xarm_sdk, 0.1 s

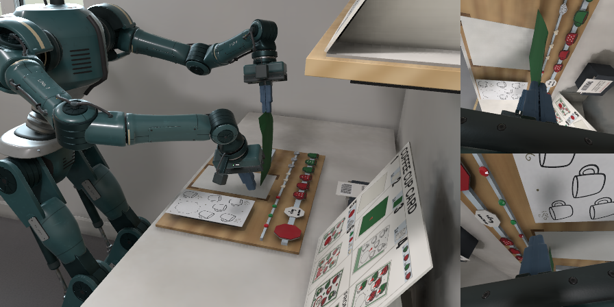R 631 -135 76, 23 47 -85, -97 0 -25, 0. L 620 53 215, 18 -33 -93, 98 0 19, 0. Base. Camera 857 -1116 588, -25 88 -39, 96 29 3
right.set_servo_cartesian([631.0, -135.2, 76.0, -163.5, 27.0, -82.5])
right.set_gripper_position(0)
left.set_servo_cartesian([620.4, 53.3, 214.8, 168.5, 18.9, 86.1])
left.set_gripper_position(0)
base.move(0.0, 0.0, 0.0)

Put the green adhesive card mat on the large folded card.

right.set_servo_cartesian([630.8, -135.1, 76.1, -163.5, 27.0, -82.5])
left.set_servo_cartesian([597.8, 46.9, 201.7, 168.3, 19.0, 86.0])
